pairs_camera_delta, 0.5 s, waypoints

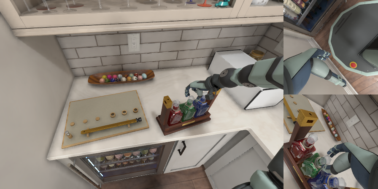R 246 14 625, -2 71 70, -55 -59 59, 35, tips 12 16 104, 20 63 106, 5 63 105, -8 34 55. L -176 874 656, 16 98 15, 21 11 -97, 81, tips 13 10 103, 18 -89 104, 3 -89 105, -11 -90 102. Base. Head -15 45. Camera 1562, 0 -71 -71

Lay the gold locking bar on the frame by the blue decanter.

R: position x=-29 y=-34 z=-12 rotation rx=+0.3 ry=-0.6 rz=-0.9 grip=+7 thumb thumb_x=+0 thumb_y=-4 thumb_z=+0 index index_x=+0 index_y=+4 index_z=+0 middle middle_x=+0 middle_y=+4 middle_z=+0 ring ring_x=+0 ring_y=+0 ring_z=+0 | L: position x=+0 y=+0 z=+0 | base forward=+0 left=+0 turn_left=+0.0
